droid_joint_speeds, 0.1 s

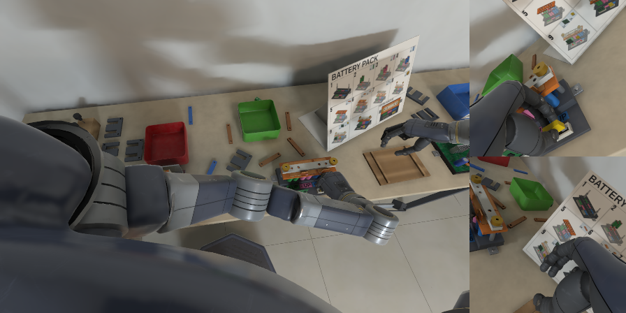R joints 40 72 -82 25 120 -82 -88, 590 -324 992, -9 16 -98, 38 92 11, 32, tips 15 23 124, 24 70 125, 6 70 125, -10 40 66, -22 40 59. L joints -52 49 -45 35 -11 -94 112, 422 -180 896, 15 10 -98, -84 -51 -18, 4, tips 15 -36 124, 23 -55 125, 6 -55 125, -10 -43 56, -22 -42 51. Torso joints 718. Base. Head 22 62. Camera 94 21 1560, 43 18 -88, 37 -93 0

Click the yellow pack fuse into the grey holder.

[-0.01, 0.00, 0.00, -0.02, 0.00, 0.00, -0.01, 0.67, 0.000, 0.000, 0.000, 0.000, 0.000, 0.000, 0.000, 0.000, 0.000, 0.000, 0.000, 0.000, 0.000, 0.000, 0.000, -0.01, -0.01, 0.00, -0.05, 0.00, 0.05, 0.02, 1.00, 0.000, 0.000, 0.000, 0.000, 0.000, 0.000, 0.000, 0.000, 0.000, 0.000, 0.000, 0.000, 0.000, 0.000, 0.000, 0.000, 0.000, 0.000, 0.00, 0.00, 0.00]
